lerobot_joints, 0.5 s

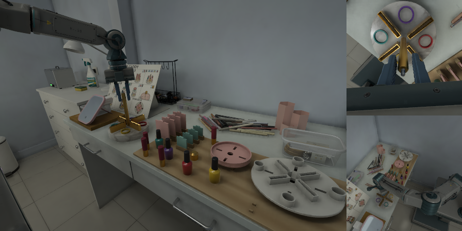R joints -63 66 -71 87 64 74 114, 589 234 163, 0 -1 -100, 77 -64 0, 25. Torso joints 512. Base. Camera 177 -368 349, 72 59 -37, 61 -79 -7
{"j1.pos": -63.0, "j2.pos": 66.2, "j3.pos": -71.4, "j4.pos": 86.8, "j5.pos": 64.0, "j6.pos": 74.3, "j7.pos": 113.6, "grip.pos": 23, "t1.pos": 512.3, "forward.pos": 0.0, "left.pos": 0.0, "turn_left.pos": 0.0}

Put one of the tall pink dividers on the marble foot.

{"j1.pos": -63.1, "j2.pos": 61.8, "j3.pos": -74.9, "j4.pos": 85.7, "j5.pos": 60.0, "j6.pos": 78.7, "j7.pos": 112.1, "grip.pos": 23, "t1.pos": 511.9, "forward.pos": -0.1, "left.pos": 0.0, "turn_left.pos": 0.0}
